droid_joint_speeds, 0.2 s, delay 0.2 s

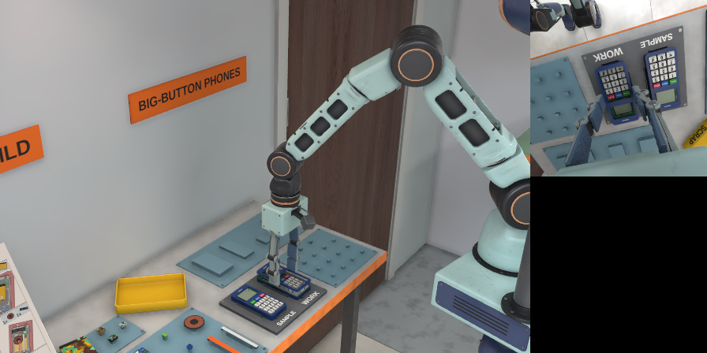R joints -45 35 -12 107 11 39 16, 421 276 48, 0 0 -100, -17 99 0, 55. Torso joints 353. Base. Camera -467 1121 898, 67 -59 -44, -66 -75 0

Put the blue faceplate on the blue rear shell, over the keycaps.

[0.01, 0.06, 0.02, 0.01, 0.02, -0.07, -0.01, 0.64, 0.000, 0.000, 0.000, 0.00]
